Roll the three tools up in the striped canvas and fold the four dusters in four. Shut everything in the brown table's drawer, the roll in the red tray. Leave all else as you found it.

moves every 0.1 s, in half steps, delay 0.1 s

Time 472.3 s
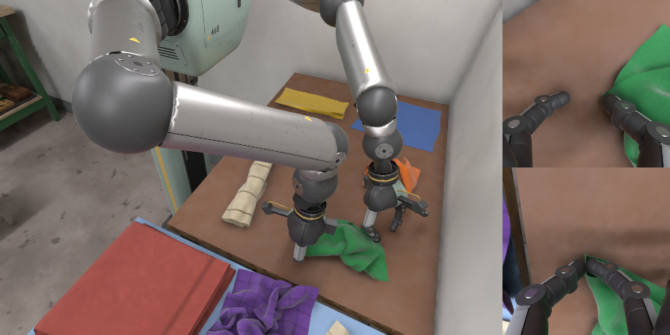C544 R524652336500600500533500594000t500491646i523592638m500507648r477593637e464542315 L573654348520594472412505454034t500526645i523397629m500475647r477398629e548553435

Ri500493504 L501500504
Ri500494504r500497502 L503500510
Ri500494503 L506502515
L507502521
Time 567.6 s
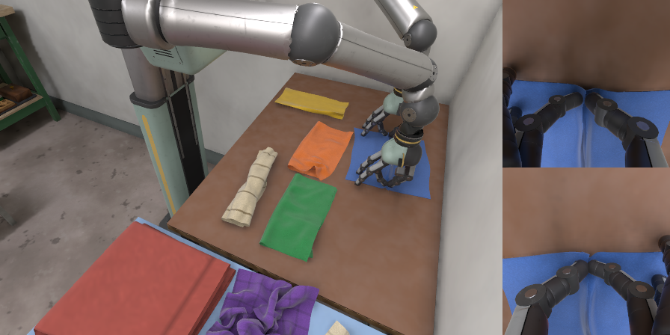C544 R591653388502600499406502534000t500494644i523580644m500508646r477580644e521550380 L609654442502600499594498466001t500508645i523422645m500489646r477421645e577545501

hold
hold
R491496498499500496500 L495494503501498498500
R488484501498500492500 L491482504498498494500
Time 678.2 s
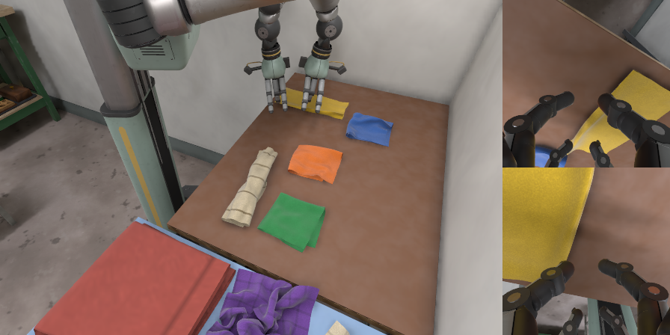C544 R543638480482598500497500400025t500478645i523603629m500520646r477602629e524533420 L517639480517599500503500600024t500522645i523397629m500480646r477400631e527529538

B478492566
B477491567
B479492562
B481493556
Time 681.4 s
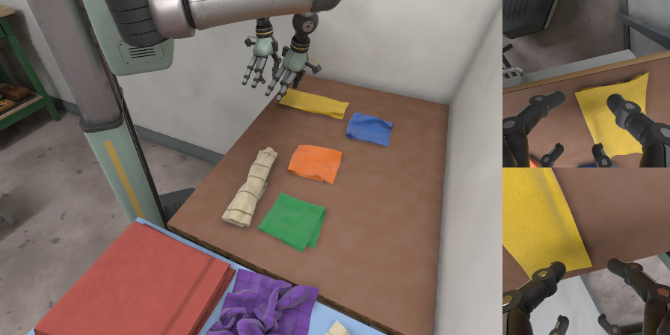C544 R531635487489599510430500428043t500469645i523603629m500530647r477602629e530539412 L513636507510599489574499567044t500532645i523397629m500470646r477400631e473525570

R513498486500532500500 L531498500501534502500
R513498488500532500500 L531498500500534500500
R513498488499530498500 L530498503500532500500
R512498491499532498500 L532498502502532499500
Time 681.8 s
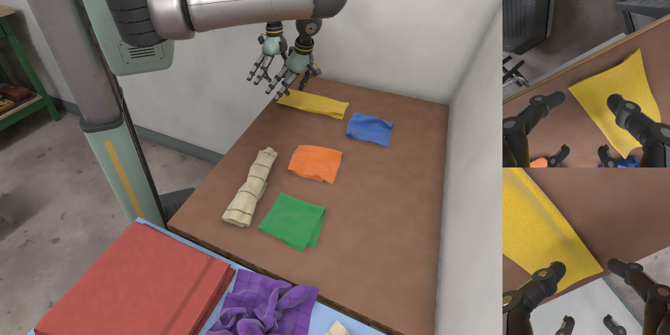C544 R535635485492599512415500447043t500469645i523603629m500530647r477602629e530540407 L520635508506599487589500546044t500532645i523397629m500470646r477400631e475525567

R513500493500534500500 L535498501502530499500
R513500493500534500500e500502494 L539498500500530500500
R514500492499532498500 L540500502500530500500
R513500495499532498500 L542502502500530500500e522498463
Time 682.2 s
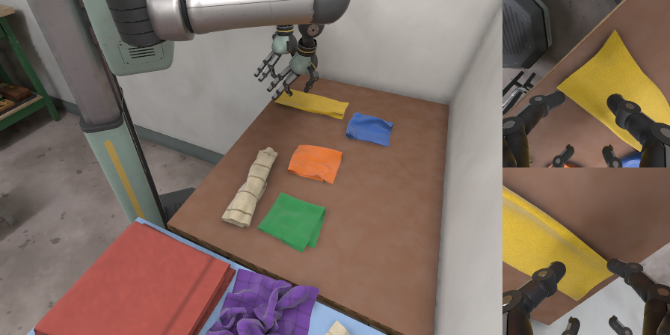C544 R538635483496599513405500470043t500469645i523603629m500530647r477602629e530541405 L528635508503599486597500523044t500532645i523397629m500470646r477400631e478525562

R512502497500532500500 L544502501499528498500
R512502499500534500500 L548502500499530498500e522512465
R512502499500534500500 L546504501500530500500e524524465
R512504499500532500500 L547504498502530499500e526528458
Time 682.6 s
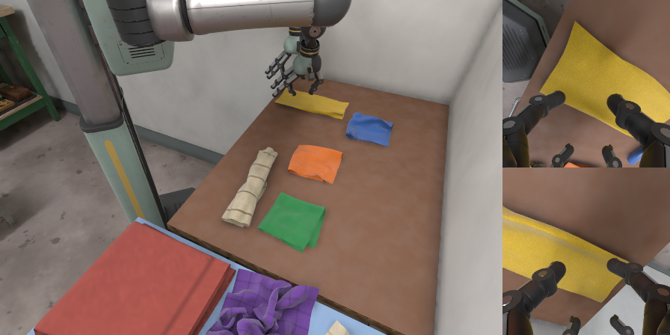C544 R542636482499599514400500495044t500469645i523603629m500530647r477602629e530543404 L538636509500599486600500500044t500532645i523397629m500470646r477400631e483525555

R512506499499532498500 L547506496502530499500e527528452
R512506499499534498500 L546508492500530500500e527530445
R513508501500534500500 L543510491500530500500e525530444
R511510503500532500500 L541512489499530498500e523534438
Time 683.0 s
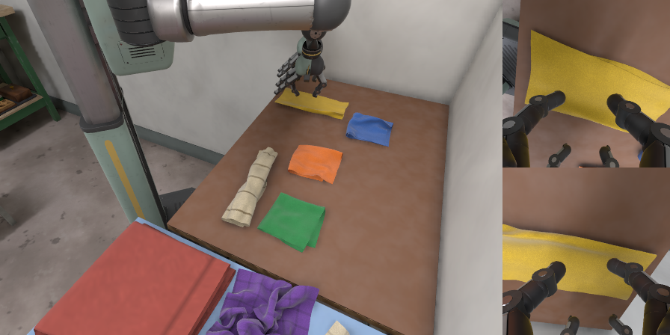C544 R545637482503599513402500521044t500469645i523603629m500530647r477602629e530545404 L549638508496599486597500477044t500532645i523397629m500470646r477400631e489531545

R512514505500532500500 L536514489499528498500e520542441
R510524508499526498500 L528524489502522499500e520550441
R506532507499516498500 L518532491502516499500e516552448
R503522503500508500500 L507522496499510498500
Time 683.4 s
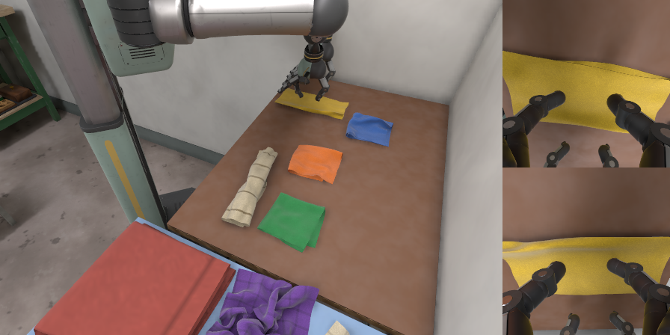C544 R548641484506599512410500543044t500469645i523603629m500530647r477602629e530548407 L557642506493599487591500458044t500532645i523397629m500470646r477400631e493539533

hold
L494498502
hold
hold
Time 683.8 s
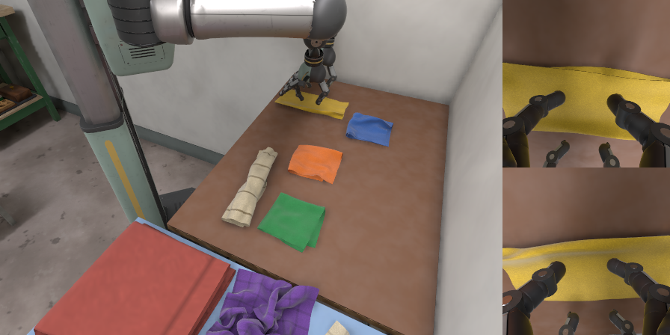C544 R549644484506599512411500546044t500469645i523603629m500530647r477602629e530550408 L559645505493599487588500453044t500532645i523397629m500470646r477400631e494542531

hold
hold
L496498501
hold
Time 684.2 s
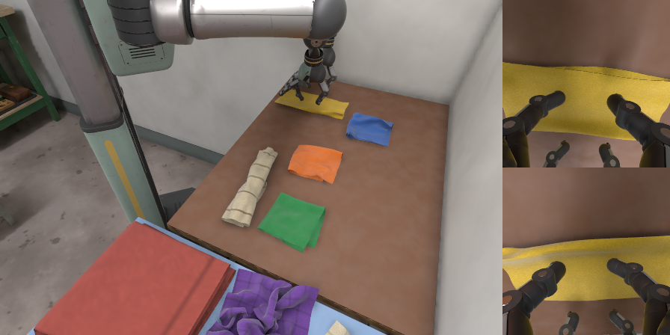C544 R549644484506599512411500546044t500469645i523603629m500530647r477602629e530550408 L559645505494599487589500454044t500532645i523397629m500470646r477400631e494542531

hold
L496498501
hold
R499500502
R499502504501500498500 L496500501
R500504508503500497500 L497504503
R501506512504500499500 L497510505
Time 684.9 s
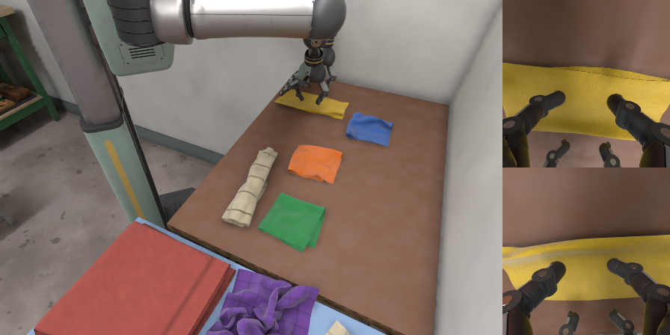C544 R549645485507599512411500546044t500469645i523603629m500530647r477602629e530550408 L559646505494599487589500454044t500532645i523397629m500470646r477400631e494542531

R501510512504500499500 L497512503e501526489
R500514506503502497500 L496514501e501528489
R499516502503502497500 L494514502e501524489
R496516499 L493514498e503520487
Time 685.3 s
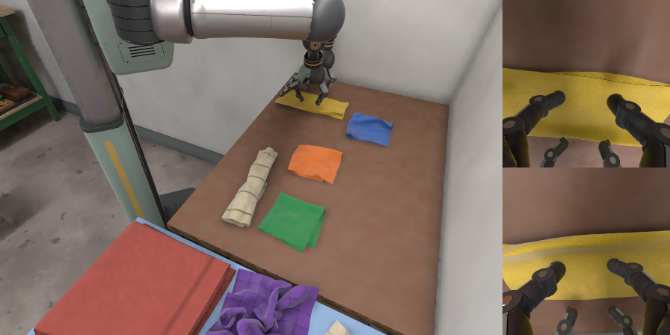C544 R550647487508599515411500546044t500469645i523603629m500530647r477602629e530552408 L559648506494599487589500454044t500532645i523397629m500470646r477400631e494545530

R497514497 L495512497e502516485
R494516493 L493514496e501518487
R494510491 L495508497e502512491
R493506489 L495506497e502510491
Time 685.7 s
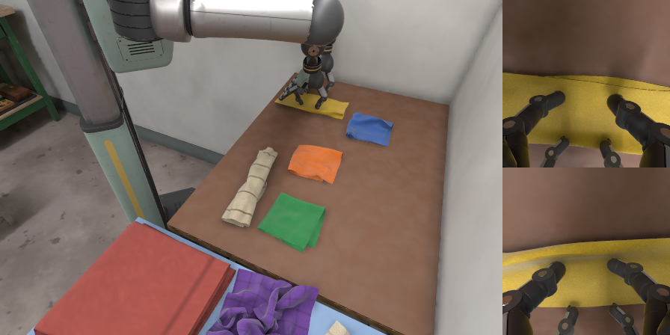C544 R550651486508598516412500547044t500469645i523603629m500530647r477602629e530553408 L558652505494599487589500454044t500532645i523397629m500470646r477400631e494548529

R494500493 L496502499e502508491
Le502506491
hold
hold
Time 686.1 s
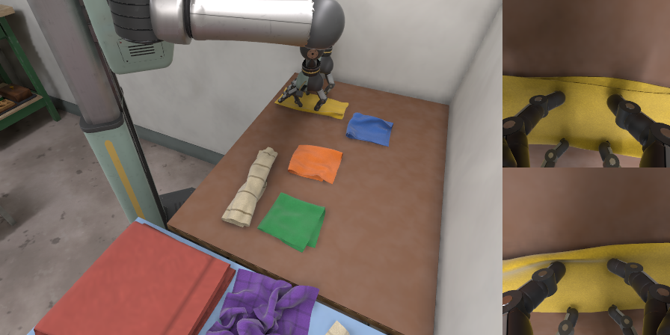C544 R549652485508598516412500547044t500469645i523603629m500530647r477602629e530554406 L558653505494599487589500454044t500532645i523397629m500470646r477400631e494548529

hold
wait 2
R496498501
hold
hold
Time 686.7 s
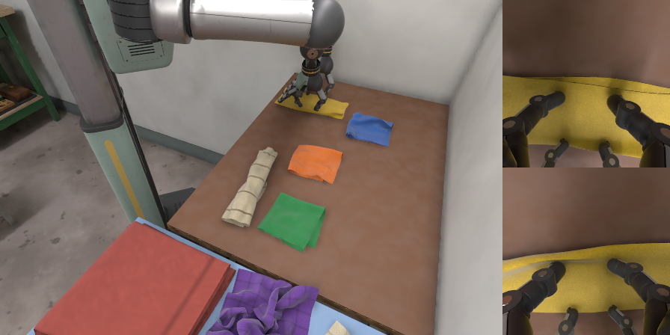C544 R549652485508598516412500547043t500469645i523603629m500530647r477602629e530554406 L558653505494599487589500454044t500532645i523397629m500470646r477400631e494549529

hold
R498500501
R498502501 L496502499
R498504501 L496504499
R498504501 L496506499
R499504502 L496504499
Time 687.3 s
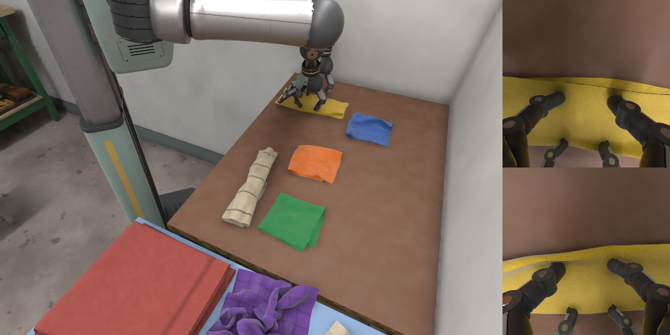C544 R549653485508598516412500547043t500469645i523603629m500530646r477602629e530555406 L558654505494599487589500454044t500532645i523397629m500470646r477400631e494549529

L496506499
hold
R500504500 Lm500500501
Rm500501501
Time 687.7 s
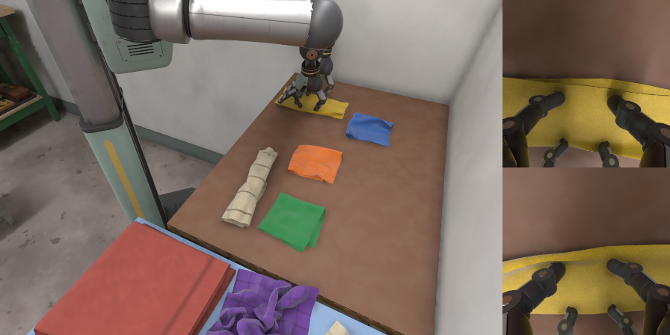C544 R549653485508598516412500547043t500469645i523603629m500529646r477602629e530555407 L558654505494599487589500454044t500532645i523397629m500470646r477400631e494550528

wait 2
Rt500503500m500497500 Lt500497500m500503500r500498498
Rt500504500m500496500 Lt500495500m500504500
L496504499500500500500
Rt500504500m500496500 Lt500495500m500504500r500497497
Rt500504500m500496500 Lt500495500m500504500
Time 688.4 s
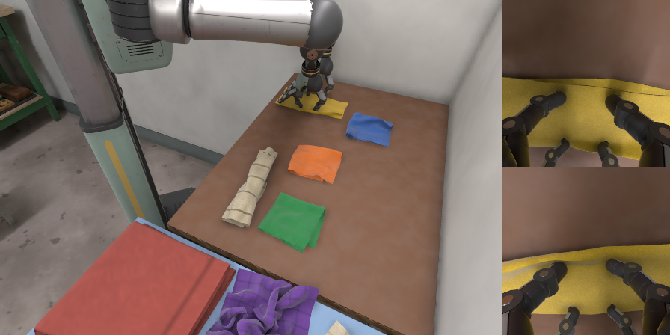C544 R549653485508598516411500547039t500471645i523603629m500528646r477602629e530555407 L558654505494599487589500454040t500529645i523397629m500472646r477401632e494550528

Rt500504500m500496500 Lt500495500
Rt500504500m500496500 Lt500495500m500504501
Rt500504500m500496500 Lt500495500
Rt500504500m500496500 Lm500504500
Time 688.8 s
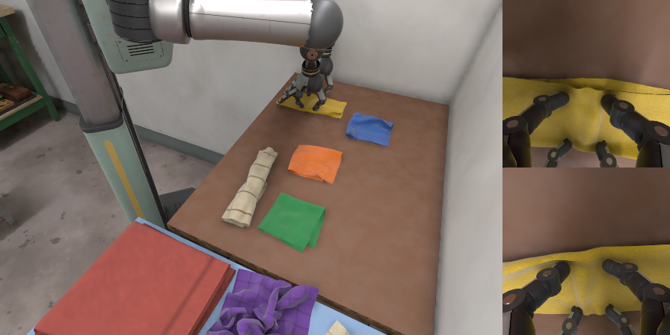C544 R549653485509598516412500547032t500474645i523603629m500524646r477602629e530555407 L558654505494599487589500454032t500524645i523397629m500475646r477401632e494550528

Rt500504500m500496500 Lt500495500m500505500
R498506501t500504500m500496500 Lt500495500
Rt500504500m500496500 Lm500504500
R496504501t500504501m500496501 Lt500495500m500504500
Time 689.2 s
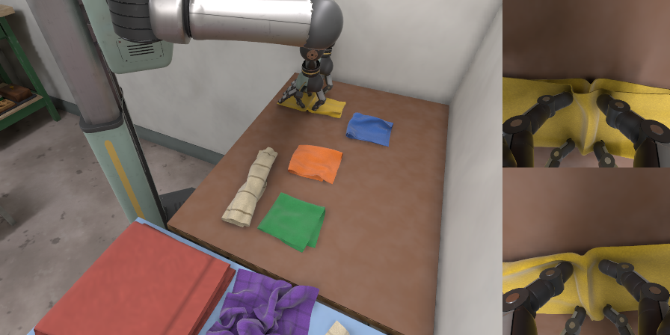C544 R549653485509598516412500547025t500477644i523603629m500520646r477602629e530555407 L558654505494599487589500454023t500520645i523397629m500479646r477401632e494550528

Lt500496500
Rt500504500m500496500 Lt500496500m500503501
Rt500505500m500495500 Lt500496500m500503501
Rt500505500m500495500 Lt500496500m500504500
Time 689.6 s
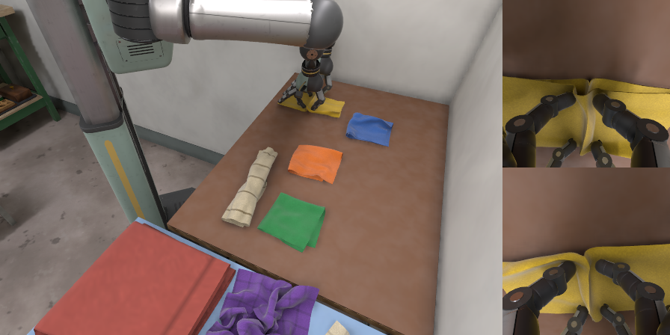C544 R549653485509598516412500547019t500480645i523603629m500517647r477602629e530555407 L558654505494599487589500454016t500516645i523397629m500482646r477401632e494550528

Rt500505500m500495500 L496506499t500496500m500504500
Rt500505500m500495500 Lt500496500m500504500
Rt500505500m500495500 Lt500496500
Rt500505500m500495500 L496504501t500495500m500504500
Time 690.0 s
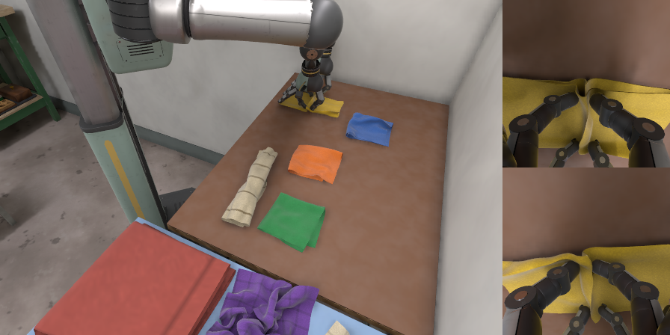C544 R549653485509598516412500547010t500485645i523603629m500512647r477602629e530555407 L558654505494599487589500454010t500512645i523397629m500485646r477401632e494550528

Rt500500499m500494500 Lt500495500m500504500
Rt500499500m500494500 Lt500495500m500504500
R498506499m500493500 Lt500495500m500505500
Rt500504499i500500501m500495498 Lt500499500
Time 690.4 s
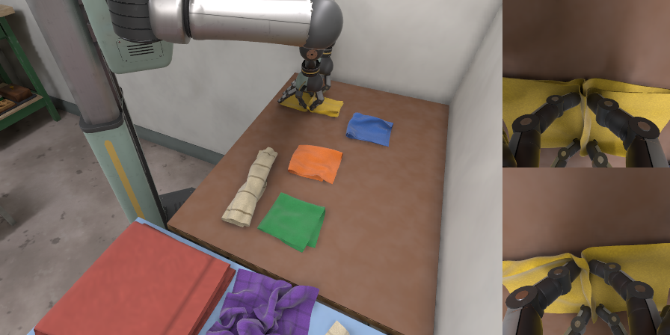C544 R549652485509598516411500547006t500485645i523603629m500508647r477602629e530555407 L558654505494599487589500454005t500509645i523397629m500487647r477401632e494550528

Rt500510496i500497503m500487493r500497503 L494506500m500505500
R499504498t500516494i500494505m500479488r500494505 Lt500495498i500501501m500506498r500497497
R498504499t500517493i500492507m500478487r500494505 L496506499t500489495i500504504m500514494r500499499
R498504499i500492506m500479489r500494505 L496504499t500483492i500506505m500522489r500503502
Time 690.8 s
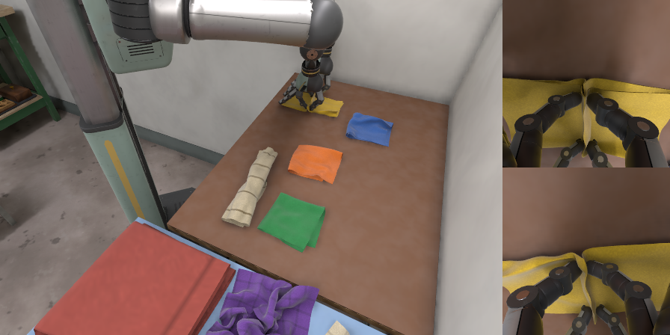C544 R549653485509598516411500547001t500487644i523597634m500506646r477599632e530555407 L558654505494599487589500454003t500509646i523398629m500488647r477401633e494549528

Rt500515494i500495504r500494505 Lt500483492i500506505m500522489r500505504
R498506499i500496503r500493505 Li500508506r500506504
Ri500496503r500493505 L494504502i500506504r500504503
R498504499i500497502r500493504
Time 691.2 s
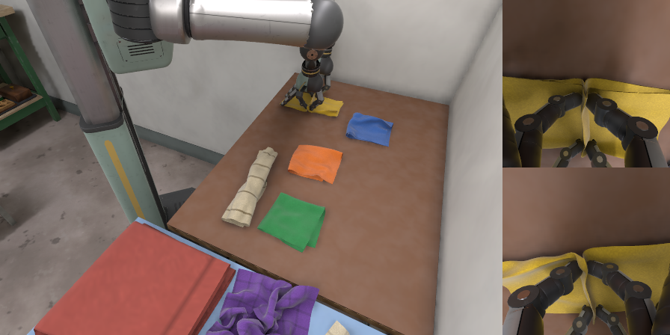C544 R549653485509598516411500547001t500488644i523591639m500506646r477592638e530555407 L558654505494599487589500454001t500508645i523408638m500489646r477410639e494549528

Rr500493504 L494506500i500501500
Rr500494503
R498506499r500494503 Lr500501500
Rr500494503
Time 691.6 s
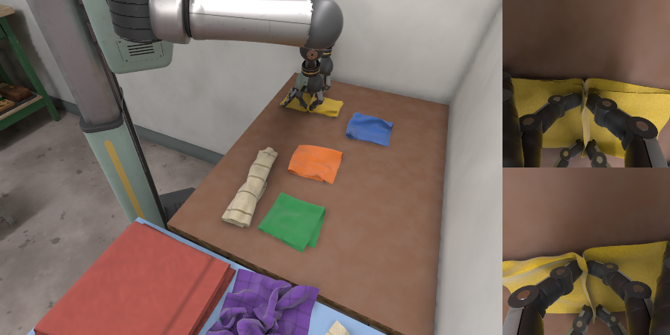C544 R549653485509598516411500547001t500488645i523587641m500506646r477584642e530555407 L558654505494599487589499454001t500507645i523416643m500489646r477410640e494549528

Rr500495502 L494504502
Rr500496502 Lr500504502
L494506500r500506503
Lr500506503
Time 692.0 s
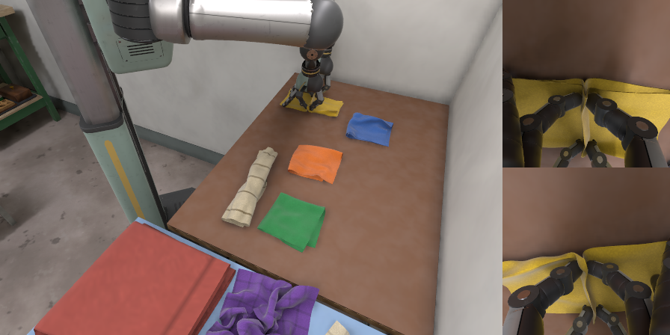C544 R549653485509598516411500547001t500488645i523587642m500506646r477578645e530555407 L558654505494599487589499454001t500508645i523416643m500489646r477414641e494549528

Lr500505503
Lr500505502
hold
R498504499 Lr500502501
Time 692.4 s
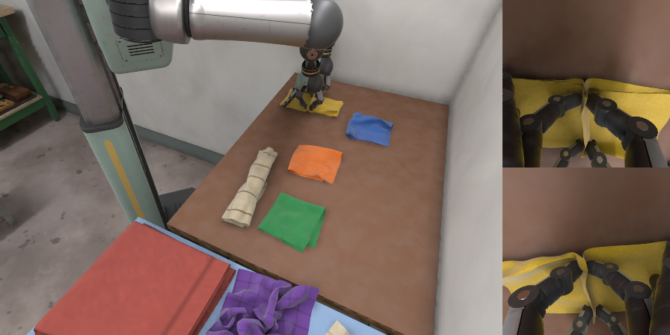C544 R549653485509598516411500547001t500488645i523587642m500506646r477578645e530555407 L558654505494599487589499454001t500507645i523416643m500489646r477420644e494549528

Lr500501500
L494504502
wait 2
R498502499 L494500500
R498496499 L494496500
R498490499 L496490501
R498484501 L496484501
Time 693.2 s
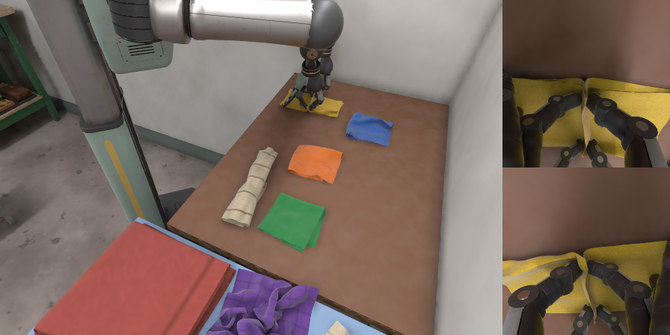C544 R549652485508598516411500547000t500488645i523587642m500506646r477578645e530555407 L558654505494599487589500454001t500507645i523416643m500489646r477422645e494549529

R496480501 L496480499
R496480499 L496480501
R498484501 L496482501
R500488500 L496488501
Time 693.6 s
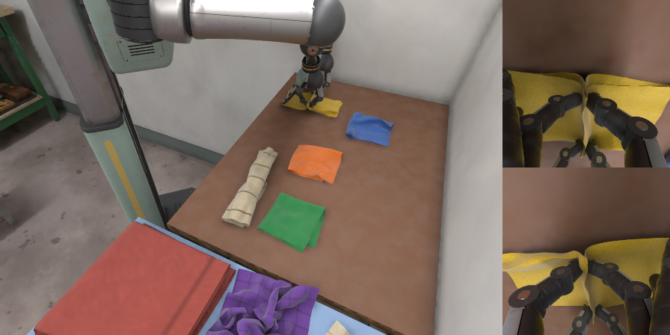C544 R549649485508598516411500546000t500488645i523587642m500506646r477578645e530553406 L558650505494599487589500454001t500507645i523416643m500489646r477422645e494546530

L496494501
hold
hold
R498484501 L496484499501500502500
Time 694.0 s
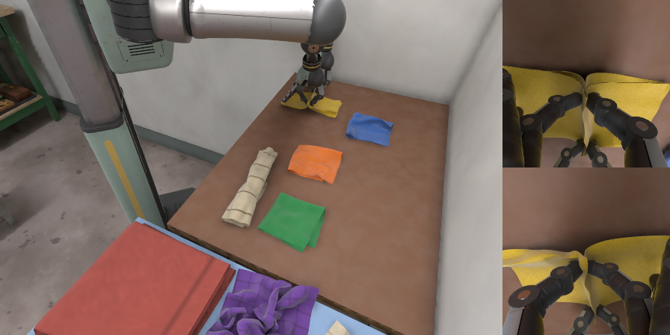C544 R549648485508598516411500547000t500488645i523587642m500506646r477578645e530552406 L558649505494599487589500454001t500507645i523416643m500489646r477422645e494545530

R498468501501500502500 L496468499
R498450499501500504500 L496448501502502501500
R498438499501500504500 L494436502503502503500
R498432499501496504500 L493430498502496506500
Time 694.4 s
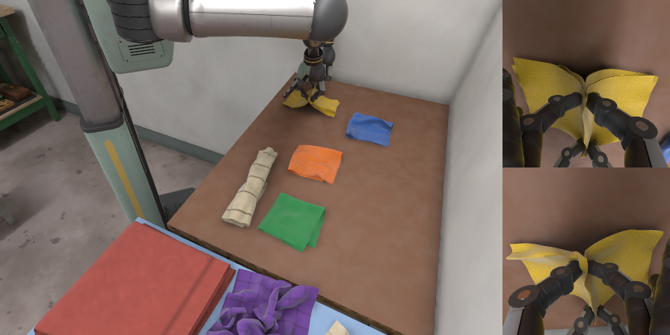C544 R549641485507598516412498547000t500488645i523587642m500506646r477578645e530549405 L558642505492599488588501453001t500507645i523416643m500489646r477422645e494541530

R495432495500492506500e499452498 L489432497502492506500
R491436490500488506500e498440492 L482436494501488504500
R489438482499484504500e496448485 L473440491499484504500
R486454479499480504500e495466483 L466456488499480504500
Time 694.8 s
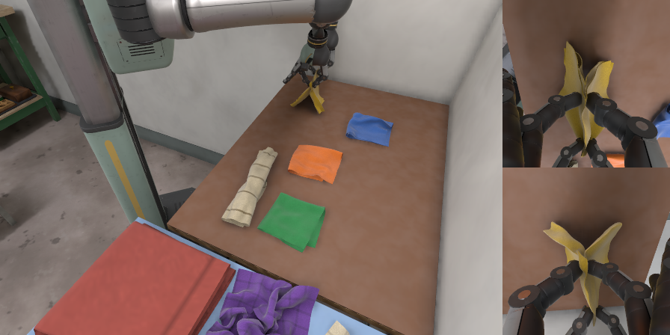C544 R548627484502599517409495541000t500488645i523587642m500506646r477578645e530538402 L557628504490599489591505458001t500507645i523416643m500489646r477422645e493532530

R486470479499478504500e496470485 L465470484499478504500
R488484478499478504500e495472489 L469484483499478504500
R491490480499478504500e497480488 L471492485499476504500
R489496480499478504500e498492492 L469496485499476504500e496498517
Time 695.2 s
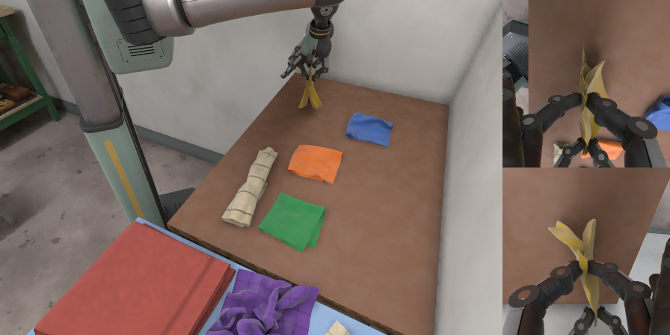C544 R546620479497599517404493526000t500488645i523587642m500506646r477578645e529531398 L550620500489599487596507473001t500507645i523416643m500489646r477422645e491528537

R489494480499476504500 L469494483499478504500e494490516
R489496480499476504500 L471498483499478504500e495498514
R491496482501478502500 L471496483501476502500
R491496482501478502500 L470496481501476502500
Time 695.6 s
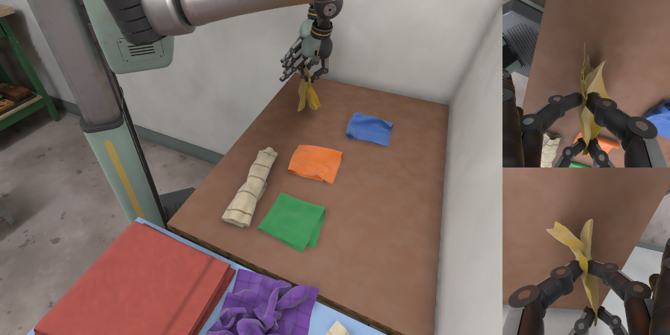C544 R544619475491598515401490509000t500488645i523587642m500506646r477578645e529529395 L544620497488598484599510490001t500507645i523416643m500489646r477422645e489527542

R491496480499478504500 L470496481499478502500
R493496479499478504500 L470498481499478504500
R491498482499478502500 L470498481499478504500
R491498482501476502500 L470498481499478504500
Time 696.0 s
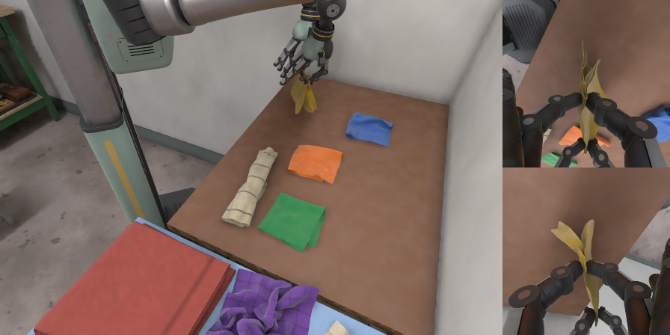C544 R542618470486598513401487492000t500488645i523587642m500506646r477578645e528528393 L538619492489598482599512508001t500507645i523416643m500489646r477422645e488528547

R491496482501476504500 L470498481499478502500e496500509
R491496482499478504500 L472498478501476502500e496492507
R491498480499478502500 L472498478501476502500e497498505
R491498480499478502500 L472498478499478504500e500506506
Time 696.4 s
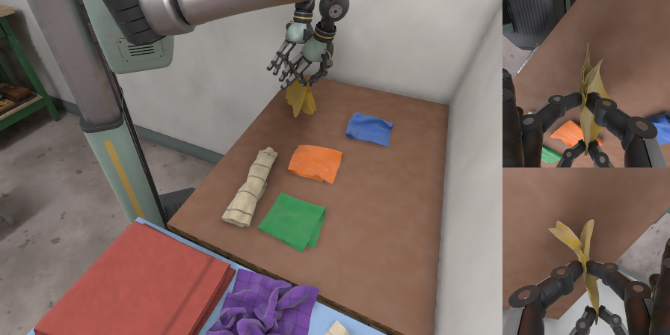C544 R541618466482598511405485474000t500488645i523587642m500506646r477578645e528526392 L532619487490598480596515526001t500507645i523416643m500489646r477422645e486528550

R489498482499476502500 L474498478499478504500
R489498482499476502500 L474498478499476502500
R489500480499478504500 L471500476499476502500
R489498482499478504500 L471500476499478502500
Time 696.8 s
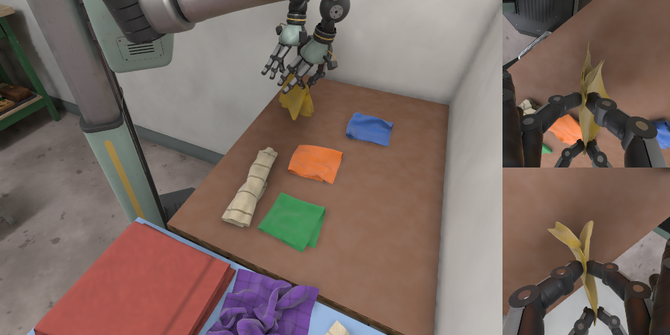C544 R539618462479597507411483458000t500488645i523587642m500506646r477578645e527525392 L527619482492597478589517542001t500507645i523416643m500489646r477422645e486530552

R489498482497478503500 L473500476499478502500
R490498484497478503500e496480517 L473500476497478505500
R490498486497478503500e493470520 L473500476497478505500
R490498486497476503500e495476520 L473498474497478503500
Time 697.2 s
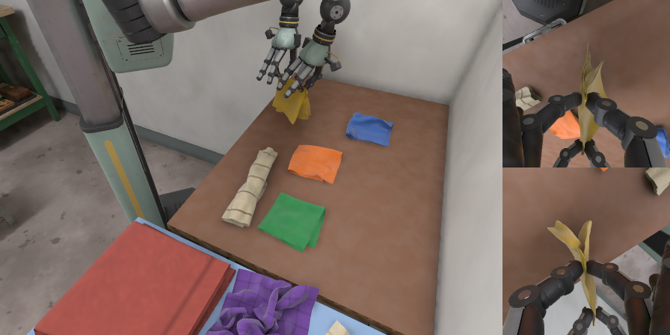C544 R537618458475597501420480444000t500488645i523587642m500506646r477578645e527522393 L522619476493597476580520556001t500507645i523416643m500489646r477422645e486533553

R490498486497476503500 L473498474497478503500
R488498485497478503500 L472500472497478503500
R489500482497478503500 L472502470497478503500
R489500482497478503500 L472502470497478503500
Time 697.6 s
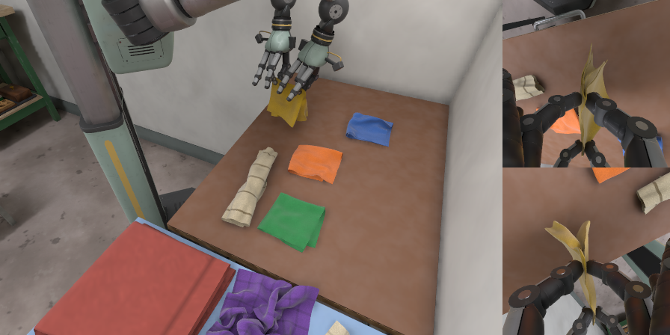C544 R535618455473596495432477431000t500488645i523587642m500506646r477578645e526518396 L517619470496596472569523569001t500507645i523416643m500489646r477422645e486536554

R487500481497478503500 L471502468497478503500
R484500479497476503500 L472502464497478503500
R483502475497476503500 L471502460497478503500
R481506468495480503500 L470508456495480503500
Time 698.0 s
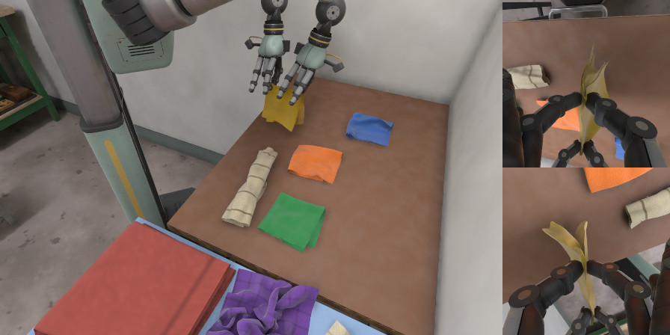C544 R532619450472595488445474420000t500488645i523587642m500506646r477578645e526517397 L512620463499595470555526579001t500507645i523416643m500489646r477422645e487539552

R478512462493486504500 L470514454493486506500e510520481
R481514468493492504500 L473516459493492506500
R485514475494496502500 L480514472495496503500
R492508486496498501500 L488508487496498501500
